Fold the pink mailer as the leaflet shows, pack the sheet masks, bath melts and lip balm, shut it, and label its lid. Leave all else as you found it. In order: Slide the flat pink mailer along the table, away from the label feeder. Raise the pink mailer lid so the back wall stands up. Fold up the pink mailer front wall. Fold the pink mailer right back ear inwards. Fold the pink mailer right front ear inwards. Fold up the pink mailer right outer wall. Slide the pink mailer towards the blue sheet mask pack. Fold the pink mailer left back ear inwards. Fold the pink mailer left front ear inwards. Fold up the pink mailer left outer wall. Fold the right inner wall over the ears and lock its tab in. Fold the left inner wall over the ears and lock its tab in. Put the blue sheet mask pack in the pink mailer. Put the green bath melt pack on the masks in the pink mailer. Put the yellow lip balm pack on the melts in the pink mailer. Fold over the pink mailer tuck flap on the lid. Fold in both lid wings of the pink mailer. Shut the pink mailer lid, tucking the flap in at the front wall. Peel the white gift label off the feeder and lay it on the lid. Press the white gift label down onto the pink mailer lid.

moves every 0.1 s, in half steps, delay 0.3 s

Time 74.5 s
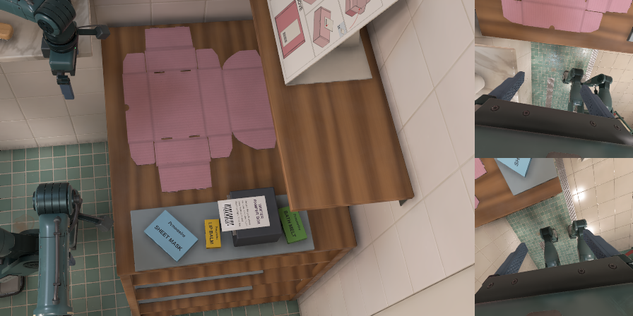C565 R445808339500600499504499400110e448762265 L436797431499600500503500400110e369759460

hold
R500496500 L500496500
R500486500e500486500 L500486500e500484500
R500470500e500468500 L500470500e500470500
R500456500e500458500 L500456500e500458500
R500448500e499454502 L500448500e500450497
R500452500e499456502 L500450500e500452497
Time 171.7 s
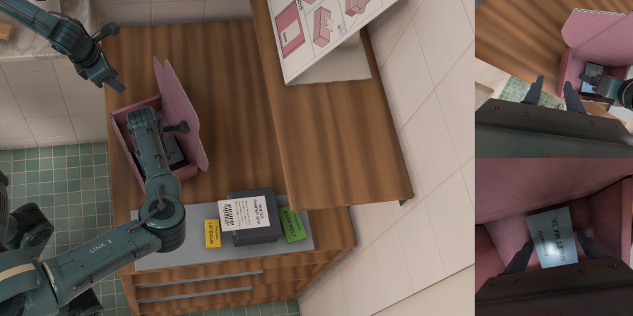C565 R486846404514599507545500410088e493763333 L460818440542591507542487410040e368747460

R511428457501500496500e526448457
R520456430502502491500
R527480410505504488500
R534490402506506487500
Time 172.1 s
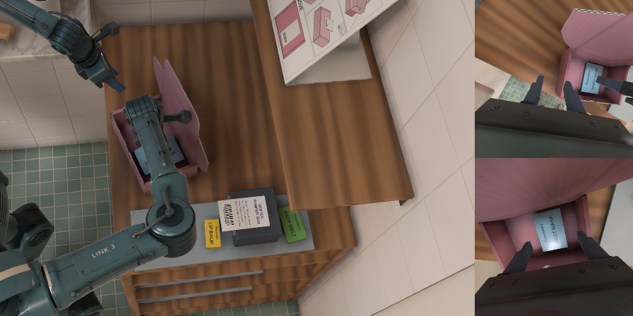C565 R487826401515599508545500411088e498752328 L460818440542591507542487410040e368747460

R538494401505506485500e523482409
R546494403505506485500e516482408
R553492411503504487500
R561492423503504487500
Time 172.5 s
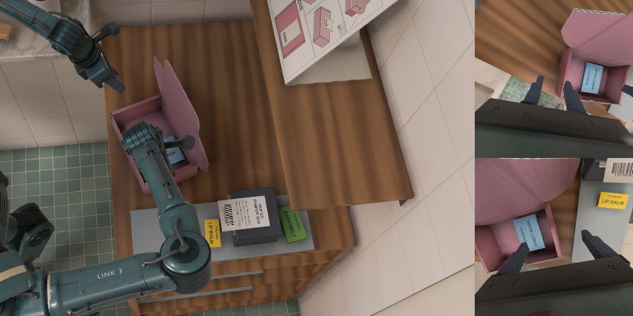C565 R493822382524596511542500409108e504746311 L460818440542591507542487410040e368747460

R574494442505506485500
R585496462505506485500
R598498481505506485500e497498466 L500500500
R605500495505504485500e498498480
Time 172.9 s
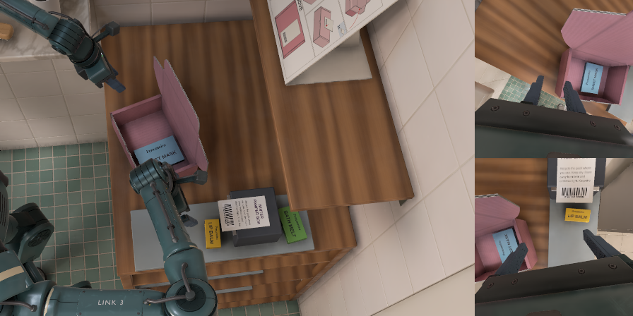C565 R505820364534593513539499408110e507744290 L460818440542591507542487410040e368747460

R611500500505504485500e499502489
R611502500505504485500e500506497
R609502502506506484500e500506503
R608500503506506484500
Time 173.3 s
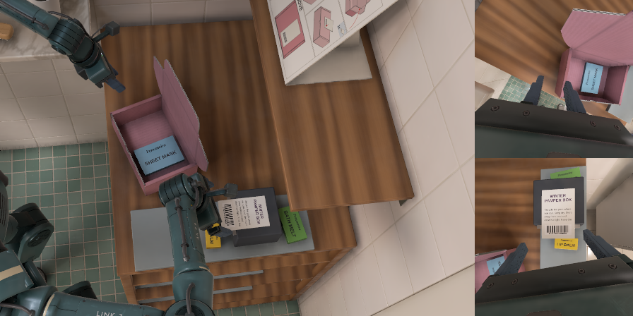C565 R526820360544588516535499406110e506744282 L460818440542591507542487410040e368747460

R605498503505504485500
R607496502506504487500
R608494500507504485500
R599492501507504485500e503510527
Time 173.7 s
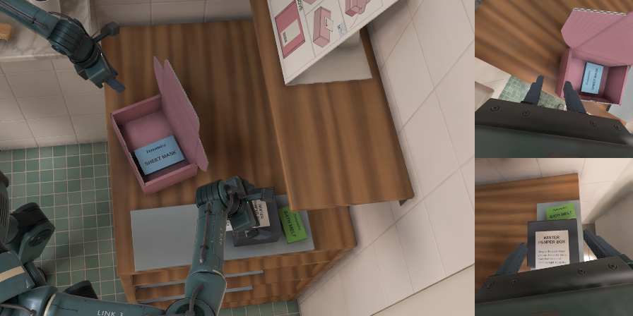C565 R549820360554583517531499405110e507745282 L460818440542591507542487410040e368748460

R561494502503504490500
R521498503
hold
hold
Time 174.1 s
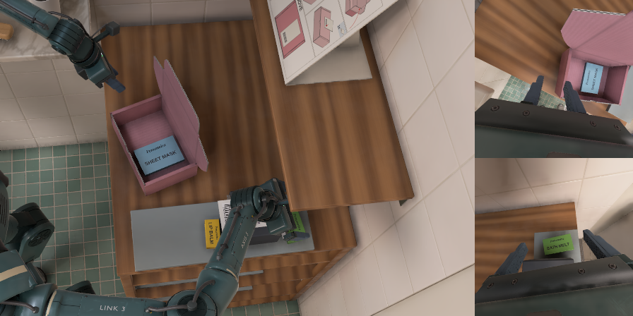C565 R569819360561577519529500404110e507748287 L460818440542591507542487410040e368747460

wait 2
R502528504498498509500
R503558505495496515500
R503572505493496520500
R503568503492498525500
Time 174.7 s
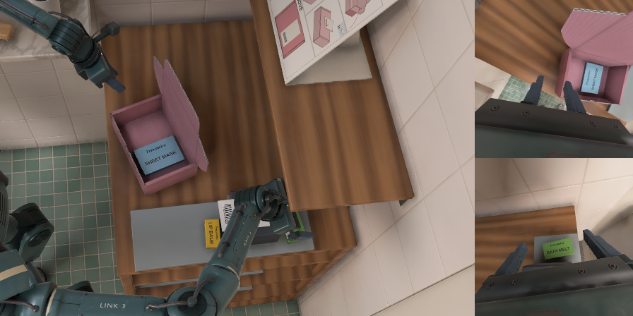C565 R572819361563575518528500404110e507748288 L460818440542591507542487410040e368747460

R503560503490500533500
R501556498487500539500
R499550502488498535500
R500544500491498526500
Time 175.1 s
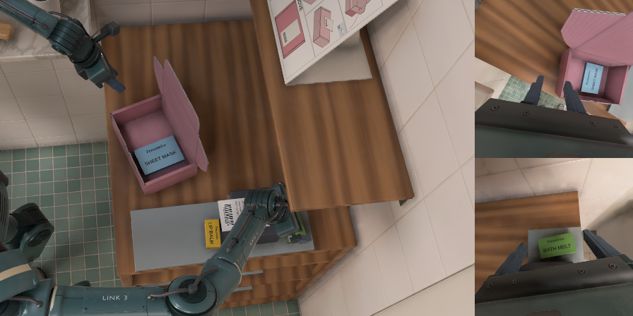C565 R573832362551584516530500405110e507755295 L460818440542591507542487410040e368747460

R498532499494500519472
R497518497
hold
hold
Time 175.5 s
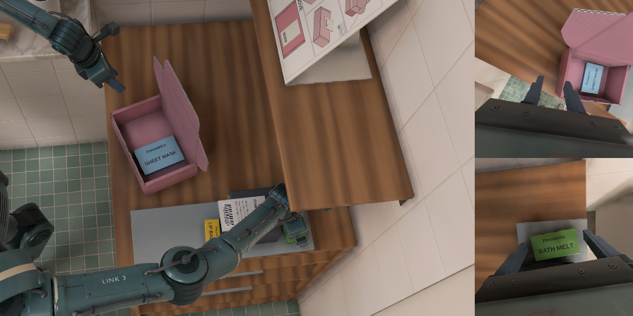C565 R573843362528595509531500405110e502766312 L460818440542591507542487410040e368747460

hold
hold
R504492501501500496500
R504478501503500490490
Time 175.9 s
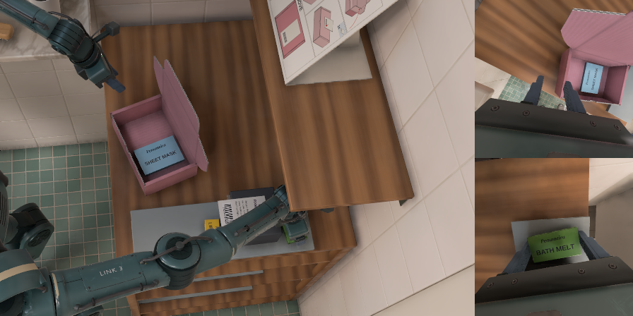C565 R572845362524597508530500405089e500768317 L460818440542591507542487410040e368747460

R503466500506500484500
R500460497507500480500e526450430
R500452500509500468500e520438430
R500440500512500458500
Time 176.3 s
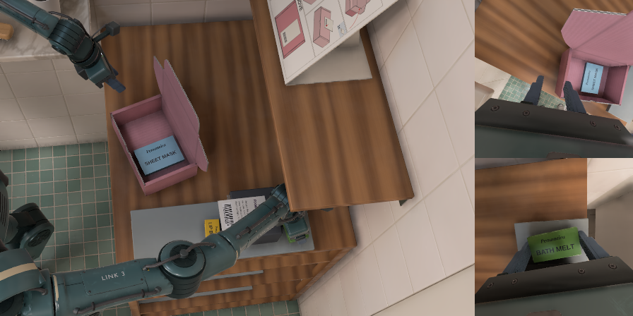C565 R573842362529595509530500405089e502766313 L460818440542591507542487410040e368747460

R496422502515500461500
R495406503515500468500
R497426503508500478500
R499466502
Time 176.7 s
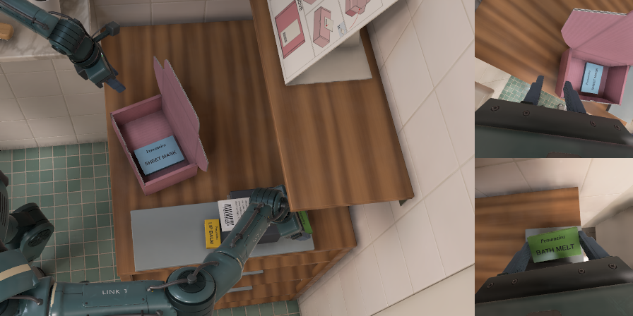C565 R573831361552584516530499405089e507754298 L460818440542591507542487410040e368747460

R502494501
hold
R499502502
R466504500499498504500
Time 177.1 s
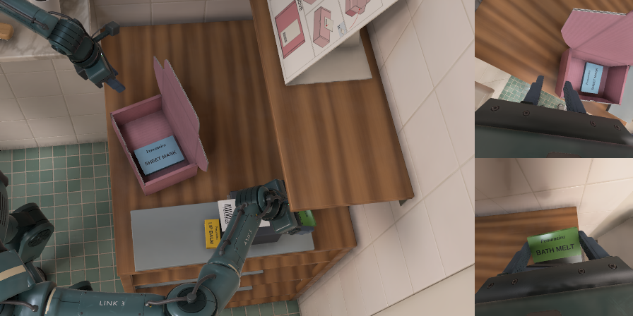C565 R572819362563575520530500405089e507747289 L460818440542591507542487410040e368747460

R422508499495496512500e498486477
R395504497494494513500e498478475
R388502496493494515500e497478476
R385502496494496516500e497482482
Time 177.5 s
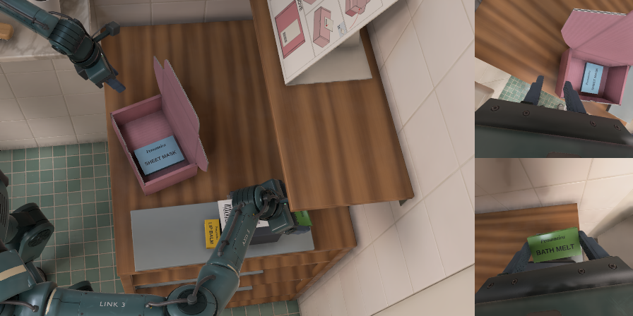C565 R568819362561577520531500405089e507747288 L460818440542591507542487410040e368747460

R386502497494496516500
R386498497494494516500
R385500496493494518500
R386500497493494518500
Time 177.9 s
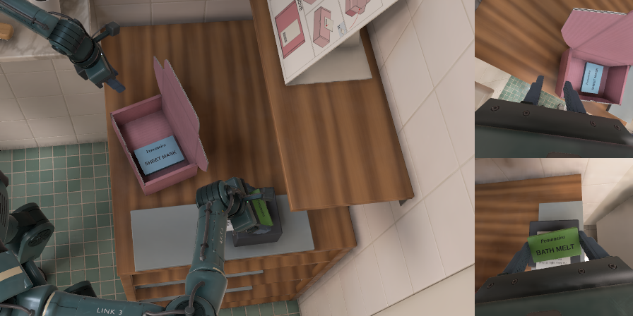C565 R544820361552584519535500406089e506743283 L460818440542591507542487410040e368748460

R387500500494494516500e500490516
R392502513493494515500e502488531
R402504529493496515500e503494555
R416508552493496518500e503502571
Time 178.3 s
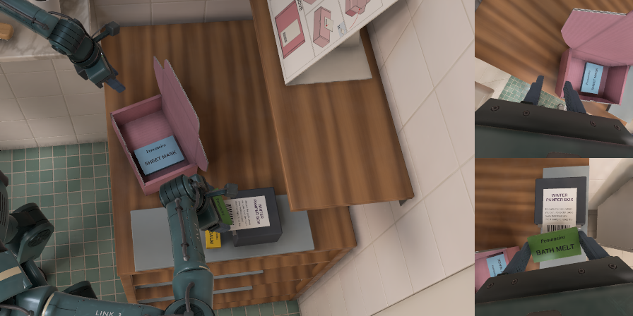C565 R520820360541590517539500408089e506742282 L460818440542591507542487410040e368747460

R431508575494494516500e497506590
R443510591495494515500e491512600
R454508600495496512500e484512602
R464506603e475514603
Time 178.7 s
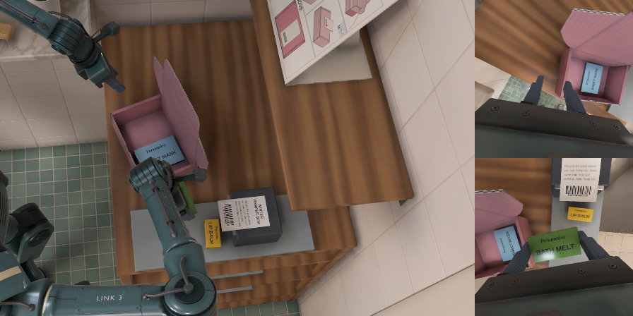C565 R502820366532594514542499409089e507740292 L460818440542591507542487410040e368747460

R471506607500498503500e469518597
R480518597e467522585
R488538579
R493570552
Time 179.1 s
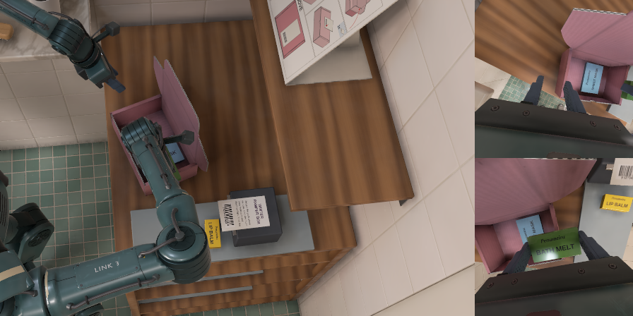C565 R491822390523597511544499410089e503743315 L460818440542591507542487410040e368747460

R498592530
R500586513
R502558504
R503530500e493512508
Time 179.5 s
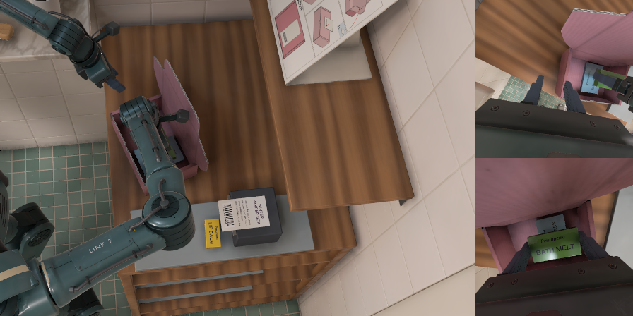C565 R488833405522597511545500411089e496750331 L460818440542591507542487410040e368748460

hold
hold
hold
hold
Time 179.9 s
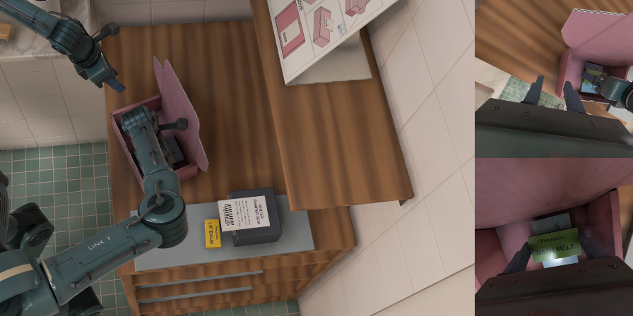C565 R488844406523597512545500411089e494759334 L460818440542591507542487410040e368747460

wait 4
R500500497500500500514
hold
R500500500
hold
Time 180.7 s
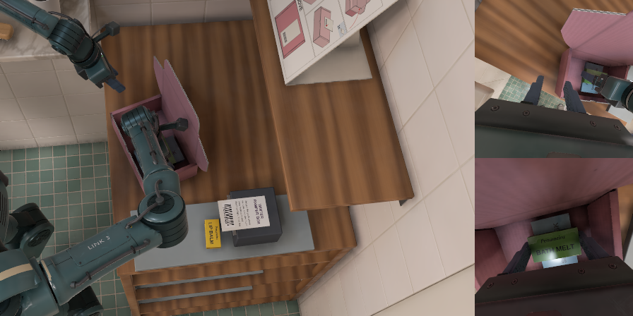C565 R488844406523597512545500411089e494758334 L460818440542591507542487410040e368747460

hold
R500498500
R500484497
R501442493
R502408486500502500493
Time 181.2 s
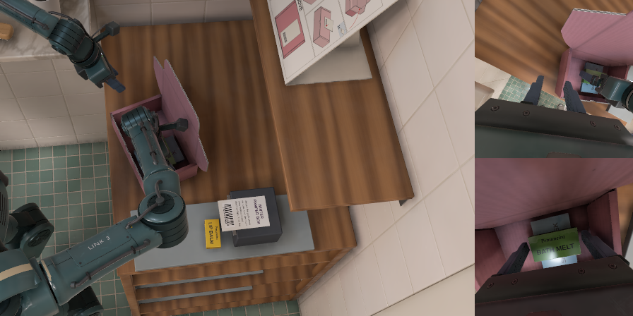C565 R488844406523597512545500411103e494758334 L460818440542591507542487410040e368747460

R502402473
R508424454500506500500e524446457
R514456425500512500500e528458440
R521482402500516500500e532474420
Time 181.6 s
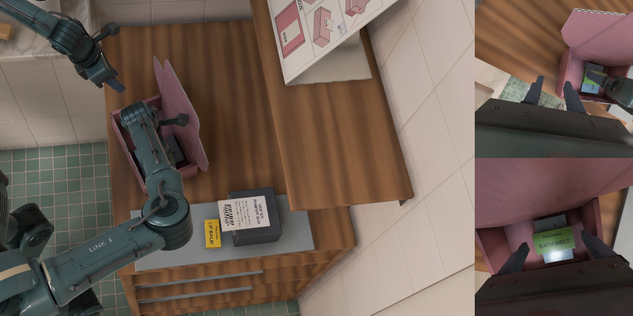C565 R488833404523597512544500410103e496752331 L460818440542591507542487410040e368747460

R529494393499518502500e530482410
R536494394499520502500
R543492397499520502500
R552494400498520499500
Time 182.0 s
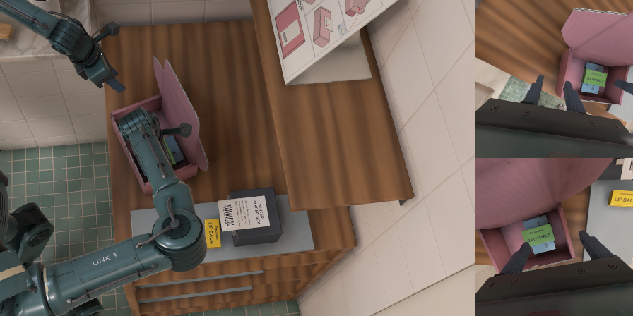C565 R490822392524596511539500408096e502743317 L460818440542591507542487410040e368747460

R561504410498518499500
R568520421499518502500e501504422
R576538433499520502500
R573542449498518499500
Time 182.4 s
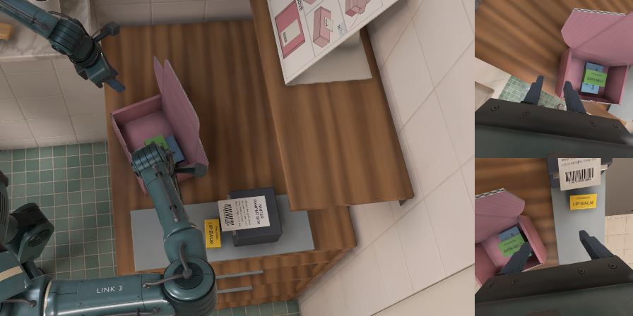C565 R500820367525597507524501403096e507741296 L460818440542591507542487410040e368747460

R543528471
hold
R500500500
R499500502500500500500
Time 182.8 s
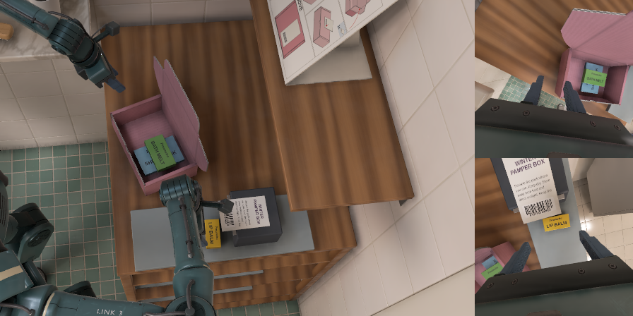C565 R513826354525597503512500401096e507744283 L460818440542591507542487410040e368747460

R504514501
R521552500
R531582498e503534521
R528580498
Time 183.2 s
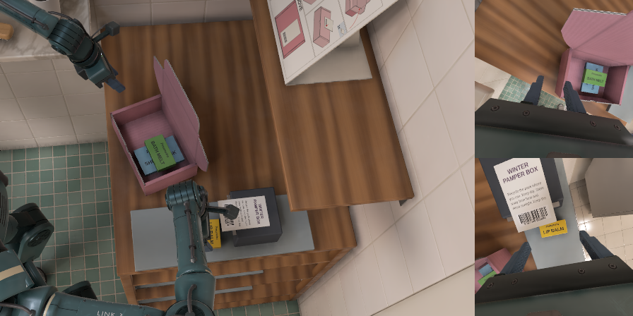C565 R517828352526597503510500400096e506745282 L460818440542591507542487410040e368747460

R517554502
R507526501
hold
hold
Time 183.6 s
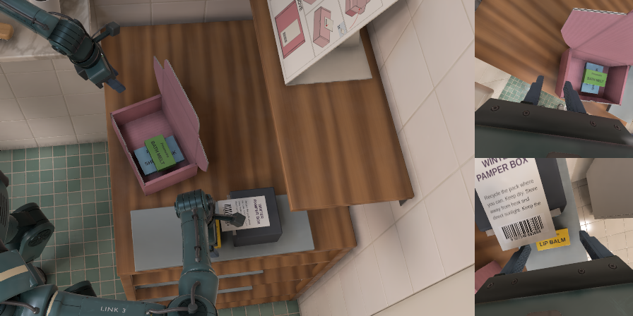C565 R521840352525597502510500400096e507751285 L460818440542591507542487410040e368748460

R500500500500500500466
hold
hold
hold
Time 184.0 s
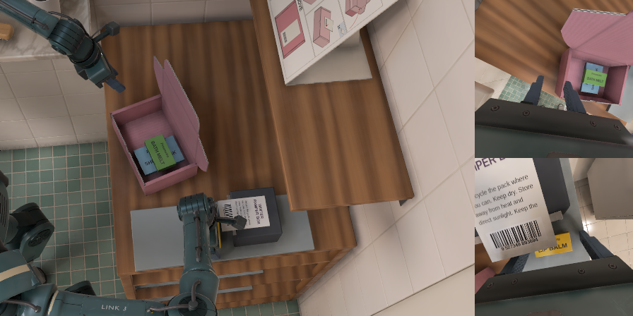C565 R523845352526597503510500400095e507753286 L460818440542591507542487410040e368748460

hold
hold
R498492499
R496472499
